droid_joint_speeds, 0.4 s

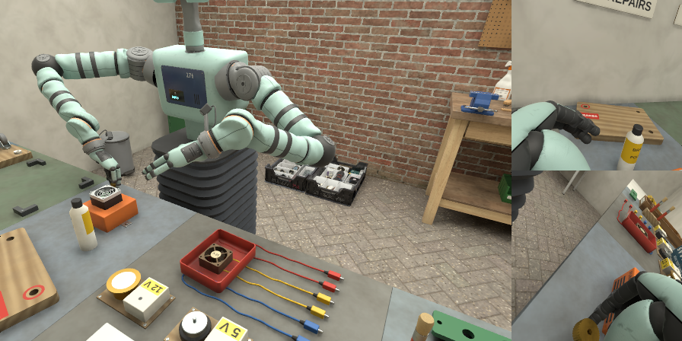R joints 81 60 -100 121 84 -29 3, 360 -84 40, 0 0 -100, 12 99 0, 10, tips 13 23 104, 13 55 105, 5 37 58. L joints 11 59 4 124 101 -64 69, 435 228 219, 1 -81 -58, -100 -1 0, 73, tips 13 4 105, 18 -82 106, 4 -82 105. Torso joints 283. Base. Camera 889 740 544, -78 -44 -45, -50 86 3

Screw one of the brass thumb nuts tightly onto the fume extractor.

[0.08, -0.14, 0.42, -0.45, 1.96, -0.99, -1.95, 1.00, 0.000, 0.000, 0.000, 0.000, 0.000, 0.000, 0.000, 0.000, -0.003, 0.00, 0.00, -0.01, -0.01, 0.00, 0.00, -0.01, 0.09, 0.000, 0.000, 0.000, 0.000, 0.000, 0.000, 0.000, 0.000, 0.000, 0.002, 0.000, 0.000, 0.000]
